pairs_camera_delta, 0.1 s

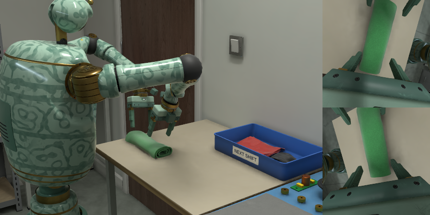R -8 103 1795, -30 85 43, 83 1 56, 81. L -84 73 1907, 5 100 -8, -83 0 -56, 81. Base. Camera 1491, -2 -96 -28

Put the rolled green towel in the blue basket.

R: position x=-29 y=+3 z=-18 rotation rx=+8.0 ry=+3.1 rz=-11.1 grip=+9 | L: position x=-29 y=+4 z=-20 rotation rx=+6.9 ry=+3.1 rz=-11.2 grip=+9 | base forward=+0 left=+0 turn_left=+0.0
